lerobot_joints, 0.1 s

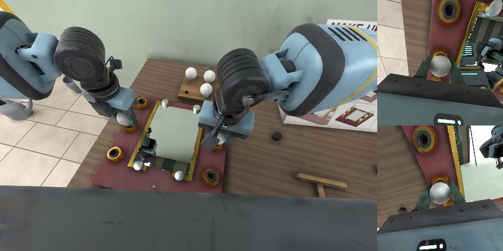R joints 127 28 -96 123 -87 84 -69, 383 -72 870, 0 0 -100, 27 96 0, 44. L joints 130 49 -100 121 93 -85 58, 438 203 872, 1 1 -100, -25 -97 -1, 43. Torso joints 346. Base. Camera 202 3 1232, 52 2 -85, 4 -100 0
{"right_j1.pos": 127.3, "right_j2.pos": 27.6, "right_j3.pos": -96.1, "right_j4.pos": 123.2, "right_j5.pos": -87.2, "right_j6.pos": 84.3, "right_j7.pos": -68.9, "right_grip.pos": 40, "left_j1.pos": 129.7, "left_j2.pos": 48.8, "left_j3.pos": -99.5, "left_j4.pos": 121.5, "left_j5.pos": 92.7, "left_j6.pos": -84.6, "left_j7.pos": 57.6, "left_grip.pos": 39, "t1.pos": 346.3, "forward.pos": 0.0, "left.pos": 0.0, "turn_left.pos": 0.0}

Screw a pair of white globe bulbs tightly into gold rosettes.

{"right_j1.pos": 127.7, "right_j2.pos": 27.8, "right_j3.pos": -96.7, "right_j4.pos": 123.0, "right_j5.pos": -87.2, "right_j6.pos": 83.7, "right_j7.pos": -41.5, "right_grip.pos": 36, "left_j1.pos": 129.9, "left_j2.pos": 48.7, "left_j3.pos": -99.7, "left_j4.pos": 121.6, "left_j5.pos": 92.7, "left_j6.pos": -84.4, "left_j7.pos": 36.9, "left_grip.pos": 36, "t1.pos": 346.2, "forward.pos": 0.0, "left.pos": -0.1, "turn_left.pos": 0.0}
